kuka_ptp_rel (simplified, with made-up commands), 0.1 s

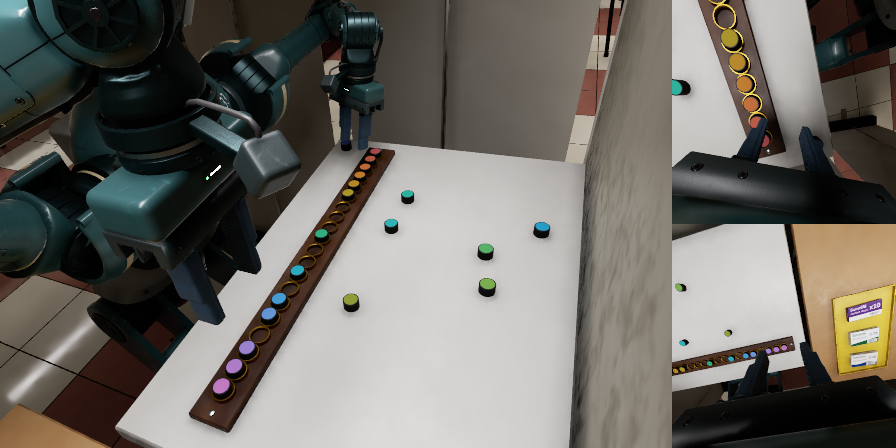R joints 154 48 -125 87 -51 109 -148, 400 -311 280, 0 0 -100, 0 -100 0, 44. L joints 134 84 -113 140 117 -95 -59, 250 268 63, -9 -14 -99, -89 46 2, 44. Torso joints 249. Base. Camera 607 -492 532, -38 67 -63, 91 40 -12

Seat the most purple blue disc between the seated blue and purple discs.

L: PTP_REL {A1 -0.02, A2 4.60, A3 0.81, A4 0.43, A5 0.06, A6 -3.51, A7 -5.77}
